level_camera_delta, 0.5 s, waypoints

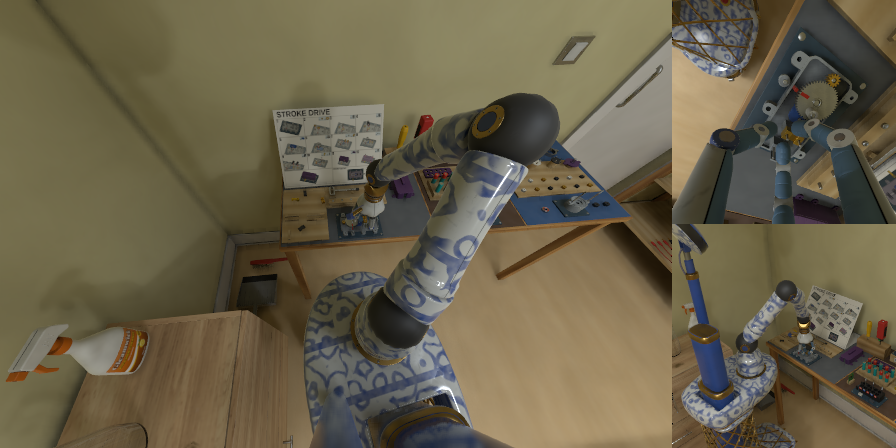R 111 686 456, -3 100 6, -14 -6 99, 20, tips 0 -17 146, 16 9 147, -17 9 147. Base. Head -14 57. Camera 728, 0 84 54, 100 0 0

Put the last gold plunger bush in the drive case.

R450476542499466498502t500498500i500500500m500500500 B500500500 E499500
